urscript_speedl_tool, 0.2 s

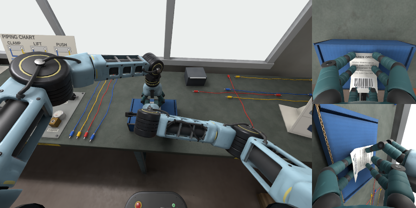R -17 463 341, 3 71 71, 3 -71 71, 37, tips 19 -30 130, 19 24 131, -19 24 131, -19 -29 130. L -15 485 405, 0 100 1, 100 0 -2, 35, tips 19 26 131, 19 -26 131, -19 -26 131, -19 26 131. Base. Head 0 51. Camera 577, 0 77 64, 100 0 0

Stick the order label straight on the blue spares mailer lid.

speedl(in_tool([-0.001, -0.021, -0.006, 0.33, -0.01, -0.01]), a=5) # right
rq_move(210) # right
set_thumb([0.000, 0.073, -0.006]) # right
set_index([0.000, -0.077, -0.026]) # right
set_middle([0.000, -0.087, -0.025]) # right
set_ring([0.000, 0.118, -0.018]) # right
speedl(in_tool([0.002, -0.001, 0.001, 0.00, 0.00, 0.00]), a=5) # left
rq_move(170) # left
set_thumb([0.000, 0.000, 0.000]) # left
set_index([0.000, 0.000, 0.000]) # left
set_middle([0.000, 0.000, 0.000]) # left
set_ring([0.000, 0.000, 0.000]) # left
set_base([0.000, 0.000, 0.00])
set_head([0.00, 0.00])
